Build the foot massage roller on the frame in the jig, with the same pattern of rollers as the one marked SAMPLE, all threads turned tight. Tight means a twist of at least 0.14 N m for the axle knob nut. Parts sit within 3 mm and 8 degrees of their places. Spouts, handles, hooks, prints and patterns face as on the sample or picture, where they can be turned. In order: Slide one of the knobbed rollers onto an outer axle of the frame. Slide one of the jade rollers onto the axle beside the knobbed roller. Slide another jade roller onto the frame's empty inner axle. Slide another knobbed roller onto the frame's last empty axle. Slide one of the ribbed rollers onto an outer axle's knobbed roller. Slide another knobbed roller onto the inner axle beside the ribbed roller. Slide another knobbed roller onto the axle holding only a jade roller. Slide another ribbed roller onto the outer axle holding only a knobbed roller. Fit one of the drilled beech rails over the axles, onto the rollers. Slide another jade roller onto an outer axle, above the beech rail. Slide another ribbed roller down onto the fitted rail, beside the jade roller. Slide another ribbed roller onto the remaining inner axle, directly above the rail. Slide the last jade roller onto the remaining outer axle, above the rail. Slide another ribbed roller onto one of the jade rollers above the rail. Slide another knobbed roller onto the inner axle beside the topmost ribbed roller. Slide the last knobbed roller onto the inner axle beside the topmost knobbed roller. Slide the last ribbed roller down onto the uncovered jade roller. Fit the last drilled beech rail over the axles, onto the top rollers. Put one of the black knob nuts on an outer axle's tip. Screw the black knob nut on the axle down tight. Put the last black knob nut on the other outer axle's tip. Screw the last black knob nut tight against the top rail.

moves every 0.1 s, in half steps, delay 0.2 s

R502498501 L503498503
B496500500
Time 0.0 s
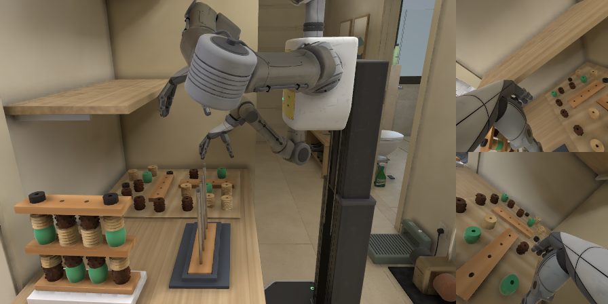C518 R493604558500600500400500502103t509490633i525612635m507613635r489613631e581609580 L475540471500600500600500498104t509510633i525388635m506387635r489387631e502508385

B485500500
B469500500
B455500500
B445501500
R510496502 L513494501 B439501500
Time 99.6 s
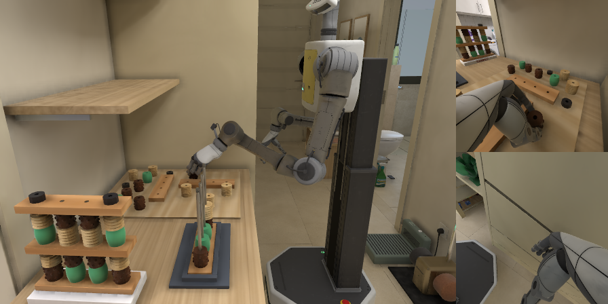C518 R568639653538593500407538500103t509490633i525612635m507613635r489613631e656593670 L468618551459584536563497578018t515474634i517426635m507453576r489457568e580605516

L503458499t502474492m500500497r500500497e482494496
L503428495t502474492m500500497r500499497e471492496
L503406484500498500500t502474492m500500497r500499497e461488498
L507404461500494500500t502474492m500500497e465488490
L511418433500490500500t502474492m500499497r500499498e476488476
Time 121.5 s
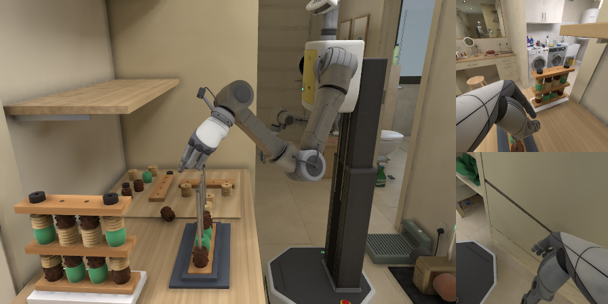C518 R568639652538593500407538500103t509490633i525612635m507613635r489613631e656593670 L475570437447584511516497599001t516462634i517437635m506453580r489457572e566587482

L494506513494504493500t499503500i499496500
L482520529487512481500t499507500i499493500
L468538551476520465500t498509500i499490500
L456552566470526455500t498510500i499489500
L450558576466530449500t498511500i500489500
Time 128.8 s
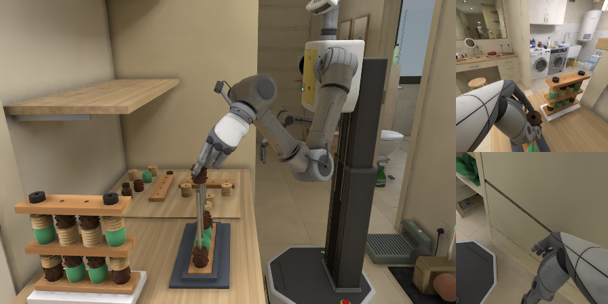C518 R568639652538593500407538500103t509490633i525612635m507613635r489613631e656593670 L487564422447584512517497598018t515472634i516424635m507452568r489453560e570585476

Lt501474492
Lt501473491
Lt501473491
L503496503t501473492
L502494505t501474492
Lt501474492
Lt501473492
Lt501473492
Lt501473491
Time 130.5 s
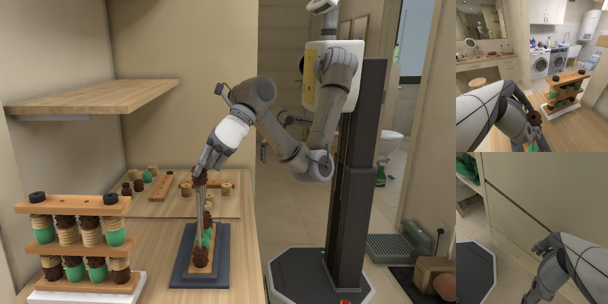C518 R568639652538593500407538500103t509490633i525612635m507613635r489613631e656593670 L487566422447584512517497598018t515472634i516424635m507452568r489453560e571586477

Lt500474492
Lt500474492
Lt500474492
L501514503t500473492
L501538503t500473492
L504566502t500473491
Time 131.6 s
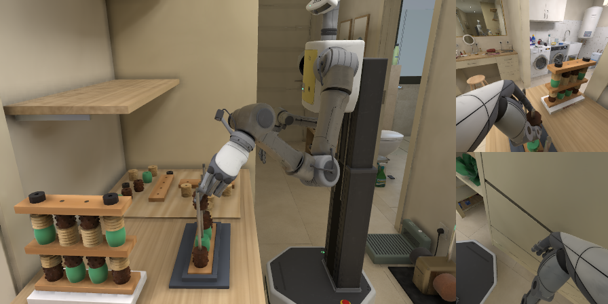C518 R568639652538593500407538500103t509490633i525612635m507613635r489613631e656593670 L487587422447584512517497598018t515472634i516424635m507452568r489453560e580594485

L503548503t500473492
L501534503t500474492
L502522501t500473491
Lt500474492
L501506503t500474492
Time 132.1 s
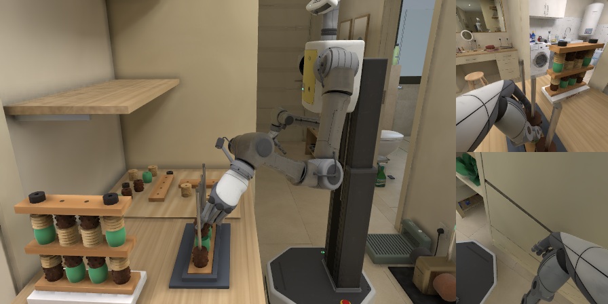C518 R568639652538593500407538500103t509490633i525612635m507613635r489613631e656593670 L487602422447584512517497598018t515472634i516424635m507452568r489453560e583597489

Lt500474492
Lt500475492i504525492
Lt500488497i502512497
L504498500t500501500i499500500
Li499500500
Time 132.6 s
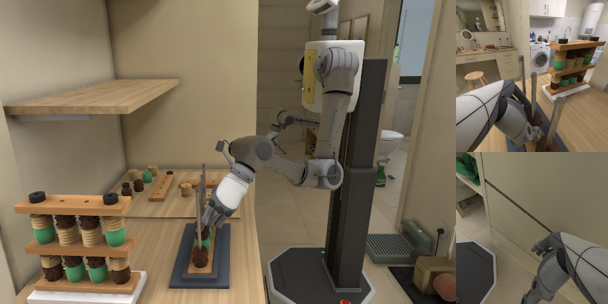C518 R568639652538593500407538500103t509490633i525612635m507613635r489613631e656593670 L487603422447584512517497598018t515472634i517424635m507452568r489453560e583598489

Lt500501500i500499500
Lt500501500i500499500
hold
hold
hold
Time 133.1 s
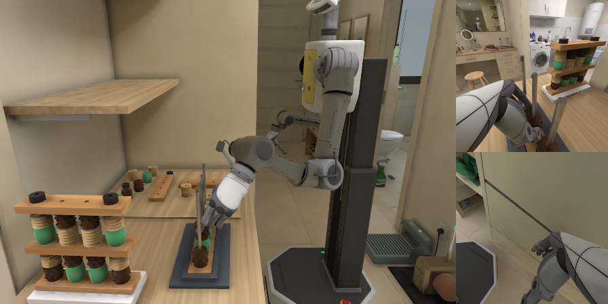C518 R568639652538593500407538500103t509490633i525612635m507613635r489613631e656593670 L488603422447584512517497598021t515474634i517422635m507452568r489453560e583598489

L528494497t500503500i500499500
L555488499
L569486527
L563488564t500502500m500501505r500502504e556524537
L544492595t500501500i500501500m500502508r500501505
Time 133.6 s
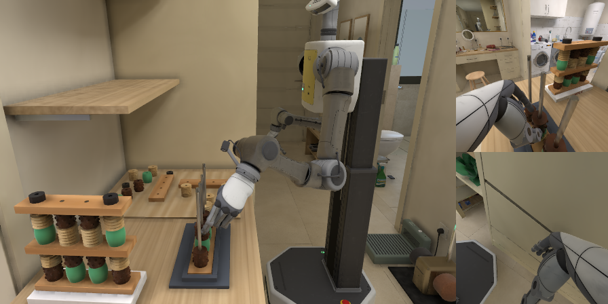C518 R567639652538593500407538500103t509490633i525612635m507613635r489613631e656593670 L495602422447584512517497599024t514476634i516421635m507452568r489453560e590600491

L526496611m500502508r500501506
L510500617m500500506r500501506e518524570
L503500618m500499504r500501505e528516550
L496500619502500501500m500499503r500501504e533508528
L489504618e529506518
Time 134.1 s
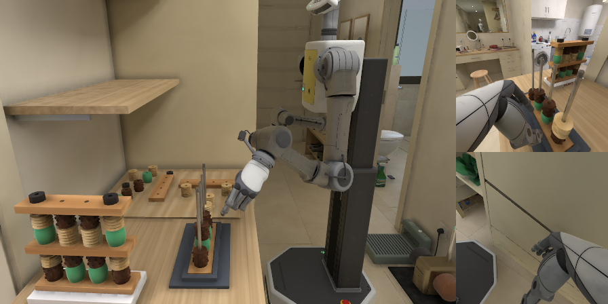C518 R568639652538593500407538500103t509490633i525612635m507613635r489613631e656593670 L503601447447584511517497599023t514477634i516422635m507453578r489456568e599606506

L481506617502500501500e517502510
L475506616e505500503
L470508612501500498500e495500502
L469516605e489498495
L475528574e495498496
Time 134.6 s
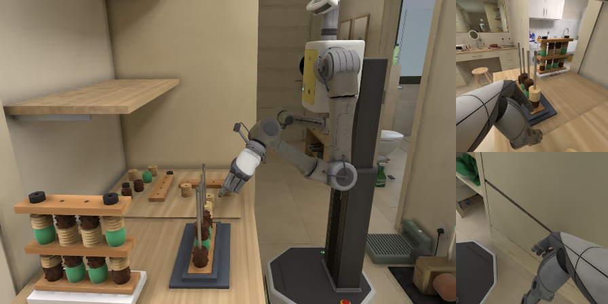C518 R568639652538593500407538500103t509490633i525612635m507613635r489613631e656593670 L499602477446584511516497599024t514477634i516422635m507453580r489456571e603607509

L482534540e501502503
L491524514e504502506
Le501502503
hold
hold
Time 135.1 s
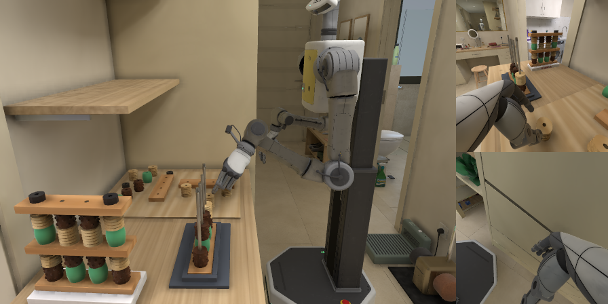C518 R568639652538593500407538500103t509490633i525612635m507613635r489613631e656593670 L494609490447584511515497599024t514477634i516422635m507453580r489456571e602607510

L500498500
hold
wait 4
L503500499
L501500498
hold
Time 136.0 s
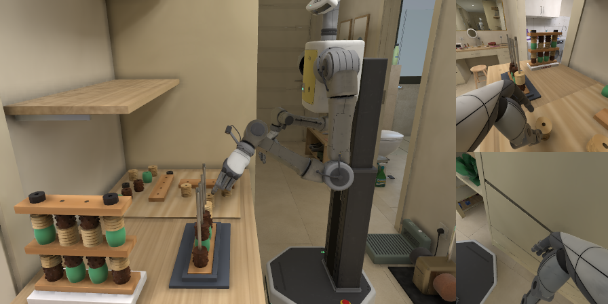C518 R568639652538593500407538500103t509490633i525612635m507613635r489613631e656593670 L494609490447584511516497599024t514477634i516422635m507453580r489456571e602607510

hold
hold
L495510502t500503500i500496500
L487524505
L480532506
L480530506
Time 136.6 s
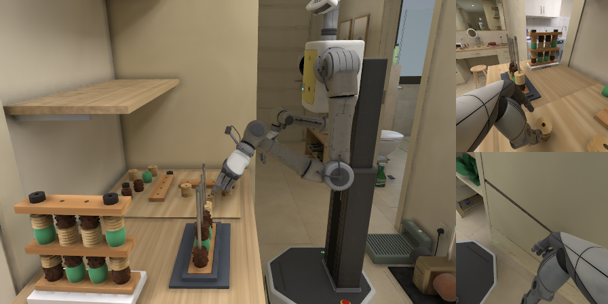C518 R568639652538593500407538500103t509490633i525612635m507613635r489613631e656593670 L493610489447584511516497599026t514479634i516419635m507453580r489456571e602607510

L482528505t500501500e495500502
L487524505e497500501
L492514503e498500499
hold
hold
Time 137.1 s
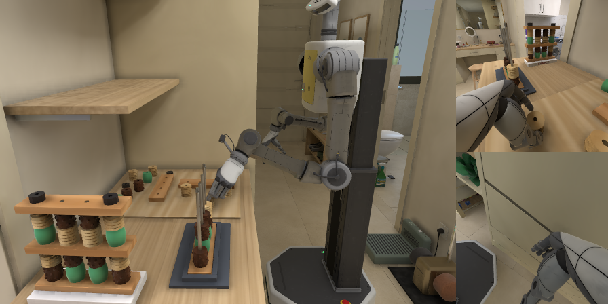C518 R568639652538593500407538500103t509490633i525612635m507613635r489613631e656593670 L487618491447584511516497599029t513481634i516418635m507453580r489456571e600607511

hold
Lt501496500i500503500
Lt501493500i500507500
Lt502490500i500510500
Lt502490500i500511500
Lt500497499i500505499
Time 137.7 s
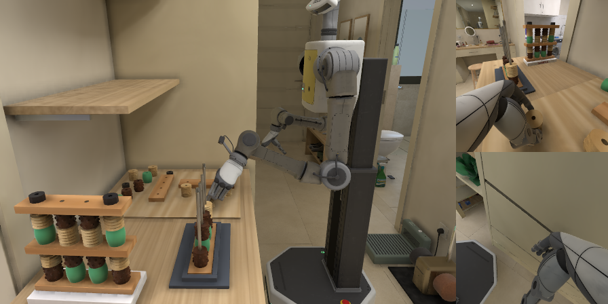C518 R568639652538593500407538500103t509490633i525612635m507613635r489613631e656593670 L487618491447584511516497599021t514475634i516423636m507453580r489456571e600607511

Lt501487496i502514496m500500498r500500497
Lt502477493i504522492m500500496
Lt502474492i503524492r500500497
Lt502474492i503525492m500500497r500500497
Lt502474493m500500497r500500497
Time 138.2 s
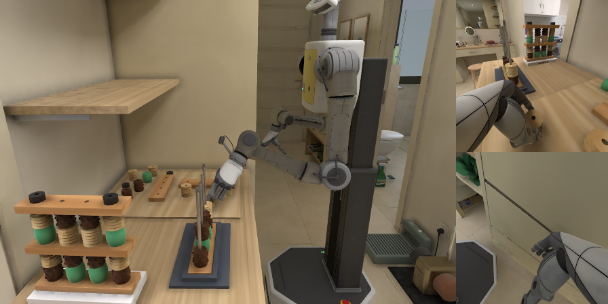C518 R568639652538593500407538500103t509490633i525612635m507613635r489613631e656593670 L487618491447584511516497599019t515474634i517425635m507453576r489456568e600607511

Lt502475493m500500497r500500497
Lt502474493m500500497r500500497
Lt502474492m500500497r500499497
Lt502474492m500500497r500499497
Lt502475492m500500497
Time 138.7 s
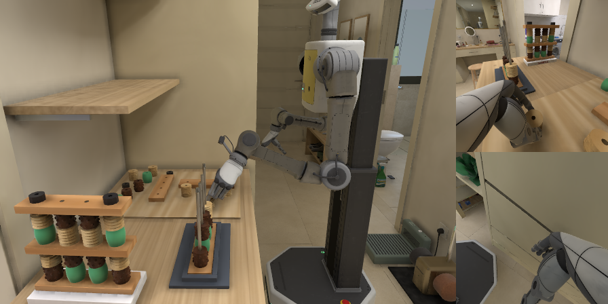C518 R568639652538593500407538500103t509490633i525612635m507613635r489613631e656593670 L487618491447584511516497599019t515474634i517425635m507453572r489456563e600607511

L503484499t502475492m500499497r499499498
L503458499t502475493
L502428496t502475493r500498499
L500404491t502475493e456492482
L499396478t502475493e445486466
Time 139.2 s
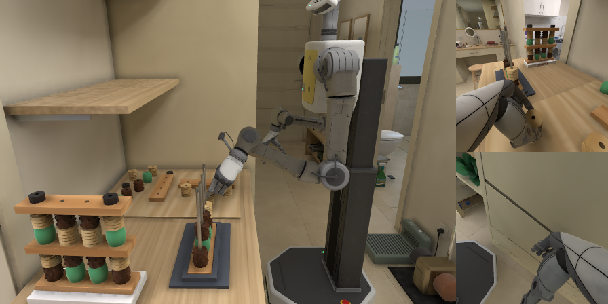C518 R568639652538593500407538500103t509490633i525612635m507613635r489613631e656593670 L487611490447584511516497599019t515474634i517425635m507452568r489454560e597607511

L497398459500504500500t502475493e442480454
L494402440500506500500t502475493e442476445
L493404429500506500500t502475493e445470437
L493408424500506500500t502475493e446464436
L495408425t502475493e449460435
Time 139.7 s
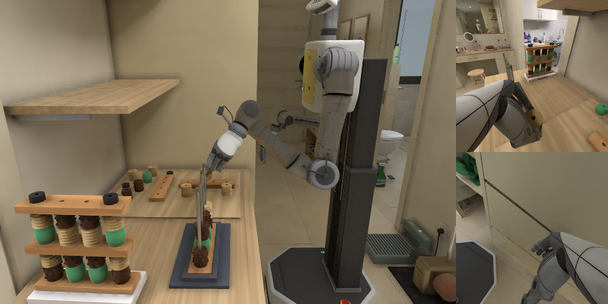C518 R568639652538593500407538500103t509490633i525612635m507613635r489613631e656593670 L486586479447584513519497598019t515474634i517425635m507452568r489453560e583601499

L495410425499504502500t502475493e450456435
L496412423499506502500t502475493
L496422417498506499500t502475493
L499434407498506499500t502475493
L503452398499506502500t502475493
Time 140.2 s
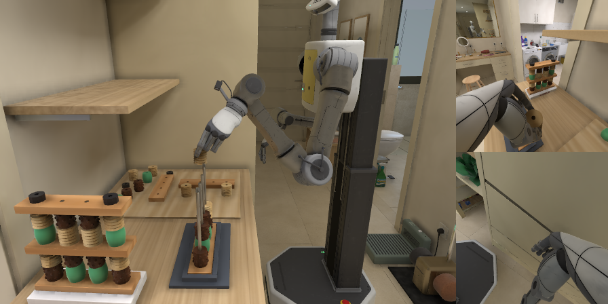C518 R568639652538593500407538500103t509490633i525612635m507613635r489613631e656593670 L484564459448584516524497597019t515474634i517425635m507452568r489453560e571590482

L507468389499506502500t502475493e511462443
L511484386499504502500t502475493e522466448
L512498387497504501500t502475493e525472454
L514506388497504501500t502475493e525474461
L513510389497504501500t502475493e522474462
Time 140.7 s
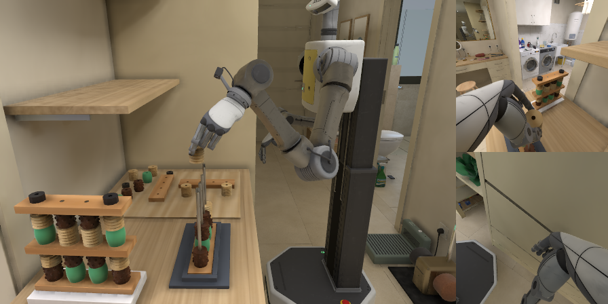C518 R568639652538593500407538500103t509490633i525612635m507613635r489613631e656593670 L485557430449584519530496595019t515474634i517425635m507452568r489453560e573580469

L510514406499502502500t502475493
L507522433t502475493
L505520460497500501500t502475493
Lt502475493
Lt502475493
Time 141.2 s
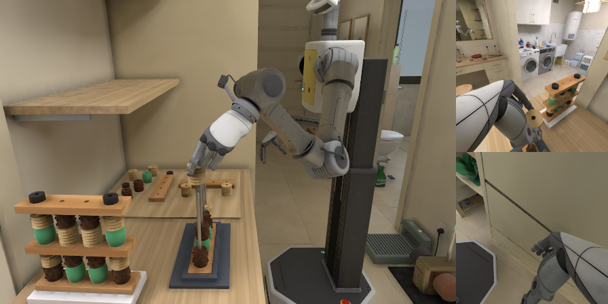C518 R568639652538593500407538500103t509490633i525612635m507613635r489613631e656593670 L487561409449584521533496594019t515474634i517425635m507452568r489453560e576575462

L503498503t502475493
Lt502475493
Lt502475493
Lt502475493
Lt502475493
Lt502475493
Lt502475493
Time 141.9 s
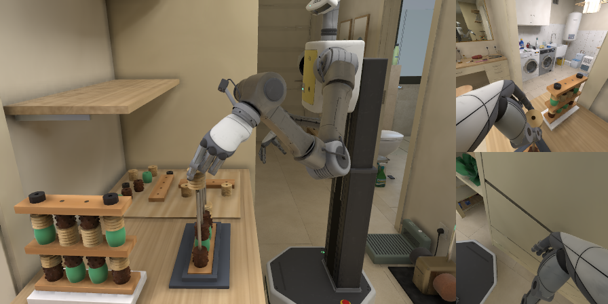C518 R568639652538593500407538500103t509490633i525612635m507613635r489613631e656593670 L487562409449584520532497595019t515474634i517425635m507452568r489453560e577576462

Lt502475493
L502496505t502475493
Lt502475493
Lt502475493
Lt502475493
Lt502475493
Lt502475493
L504502502t502475493
L504506502t502475493
L504510502t502475493
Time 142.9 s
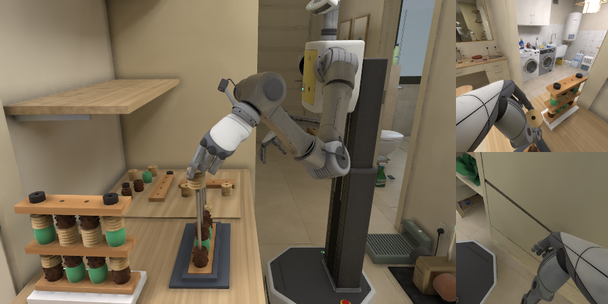C518 R568639652538593500407538500103t509490633i525612635m507613635r489613631e656593670 L487562409449584520532497595019t515474634i517425635m507452568r489453560e577576462

L503508503t502475493
L501506503t502475493
Lt502475493
Lt502475493
Lt502475493
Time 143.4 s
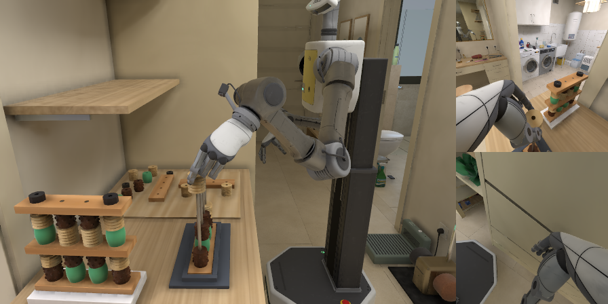C518 R568639652538593500407538500103t509490633i525612635m507613635r489613631e656593670 L487565409449584520532497595019t515474634i517425635m507452568r489453560e577577463

L504496502t502475493
L504514502t502475493
L503542503t502475493
L503572503t502475493
L501592503t502475493
L502602501t502475493
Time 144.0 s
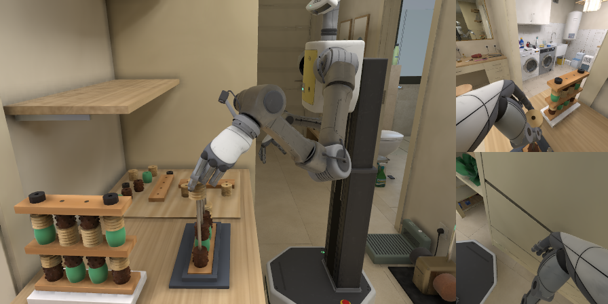C518 R568639652538593500407538500103t509490633i525612635m507613635r489613631e656593670 L487573409449584520532497595019t515474634i517425635m507452568r489453560e580581466

L504604502500500500500t502475493
L503592503t502475493
L503576503t502475493
L504554502t502475493
L502538501t502475493
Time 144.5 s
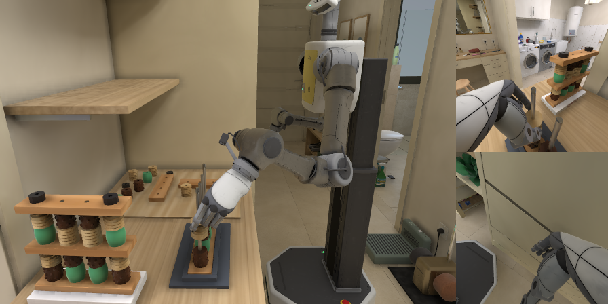C518 R568639652538593500407538500103t509490633i525612635m507613635r489613631e656593670 L487597409449584520533497594019t515474634i517425635m507452568r489453560e584589475

L501522503t502475493
Lt502475493
Lt502475493
Lt502475493
Lt502476493i503523493
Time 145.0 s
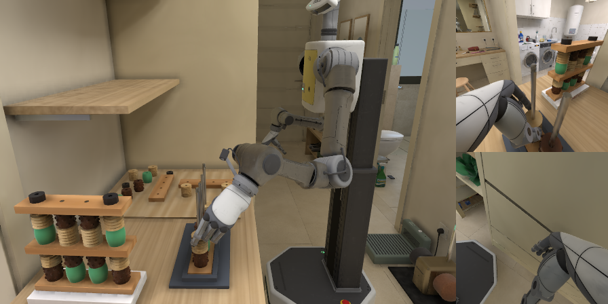C518 R568639652538593500407538500103t509490633i525612635m507613635r489613631e656593670 L487603409449584520532497595019t515474634i517425635m507452568r489453560e585591477

L504496502t501488498i501511498
L504496500t500501500i499500500
L505496498i500499500
hold
hold
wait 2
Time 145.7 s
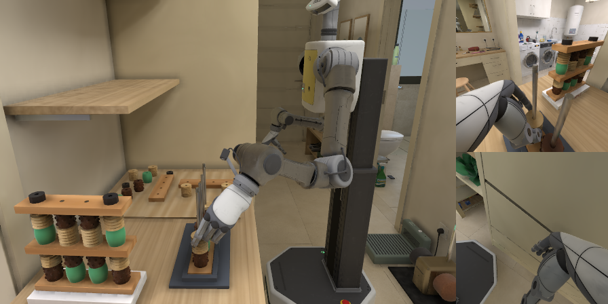C518 R568639652538593500407538500103t509490633i525612635m507613635r489613631e656593670 L487603409449584520532497595022t514476634i517424635m507452568r489453560e585591476

L526492492
L550488483
L560486479t500498500
L551488484t500499500i500501500m500501504r500502504
L531492490t500501500m500502507r500501505
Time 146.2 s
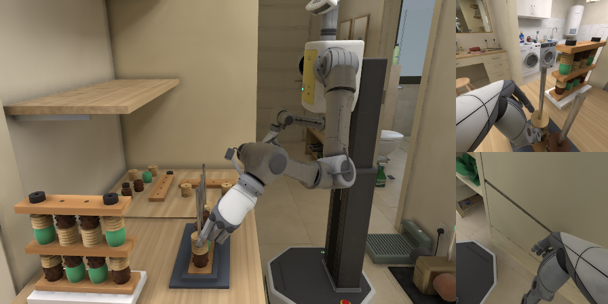C518 R567639652538593500407538500103t509490633i525612635m507613635r489613631e656593670 L493602406449584520532497595021t514475634i517424635m507452568r489453560e591591475

Lt500501500i499500500m500502508r500501506
Lm500500507r500501506
Lm500499505
Li500499500m500500501r500501503
Lt499504501i501494501m499501504r500501503
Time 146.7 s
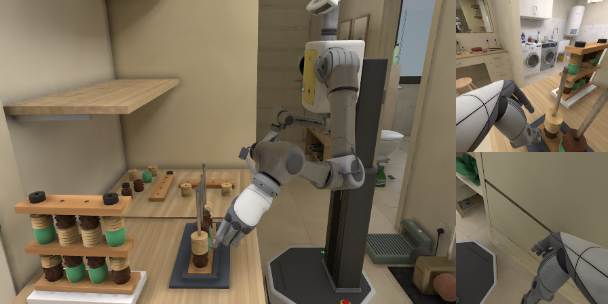C518 R568639652538593500407538500103t509490633i525612635m507613635r489613631e656593670 L498601404449584520532497595020t514475634i516424635m507454578r489455568e594590474

Lt498514502i502484502m499500520r500503515
Lt496525501i505474501m497471548r498490542
Lt496528498i505475499m499445549r498452557
Lt497520497i506484498m501445529r497433541
Li504491498m502464508r501453516
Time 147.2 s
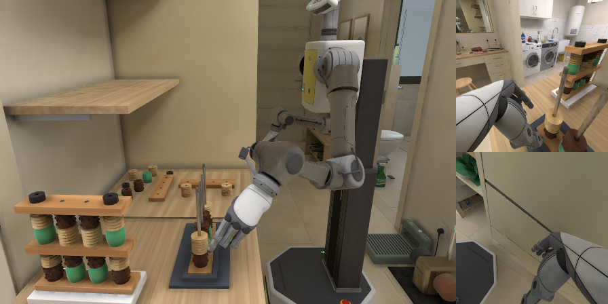C518 R568639652538593500407538500103t509490633i525612635m507613635r489613631e656593670 L498601404449584520532497595059t511495636i520401637m505440619r488453604e594590474

Lm501482500r502479500
Lr502489498
L504496506t501496501i500502501m500502500r501497498
L507496528498506499500t501492501i500506501m500508500r500504499e519504502
L515494553495512497500t502490500i500509500m500511500r500509500
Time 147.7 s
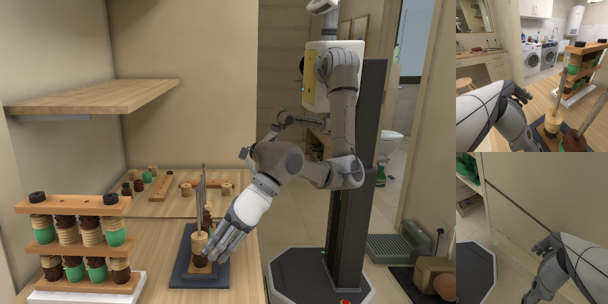C518 R568639652538593500407538500103t509490633i525612635m507613635r489613631e656593670 L498601404449584520532497595104t509510633i525388635m506388635r489390632e594591474

L522490581494518495500t502490500i500509500m500511500r500510500
L526486600492522494500t502490500i500509499m500511500r500510500
L527486609490526493500t501495500i500504500m500505500r500505500
L527490609490526493500t501496500i500504500m500503500r500504500
L527488609490526493500t500499500
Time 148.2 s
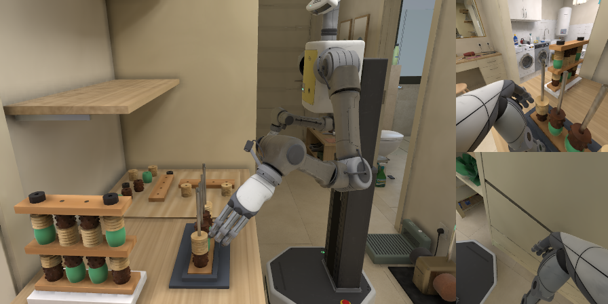C518 R568639652538593500407538500103t509490633i525612635m507613635r489613631e656593670 L503599422455587521544501590074t511494634i525402635m506405635r489404631e605595480

L527488609492526494500t500493500i500505500m500503500
L521488611492528494500t500499500i500501500m500501500
L512492613491528491500t500498500i500501500
L493494611489528491500t500502500i500501500
L472498608491530491500
